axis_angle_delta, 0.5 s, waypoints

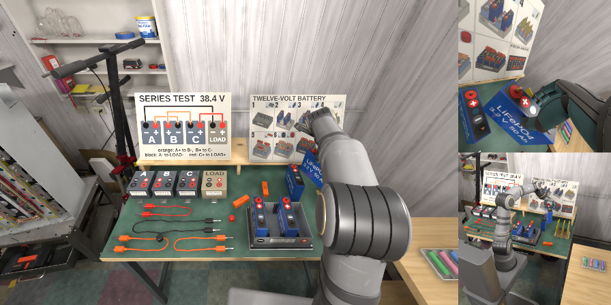R 547 -105 243, 0 0 -100, 52 -85 0, 30, tips 13 17 105, 17 60 105, 3 60 105. Base. Camera 25 169 689, 75 9 -65, 12 -99 0

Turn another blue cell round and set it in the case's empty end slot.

position: -3.6 1.6 0.8; rotation: 0.00 -0.01 1.00 40.3; gripper: 1.6; thumb: 0.2 2.6 -0.8; index: 0.0 -1.8 -0.5; middle: 0.0 -0.9 -0.3
base: 0.0 0.0 0.0
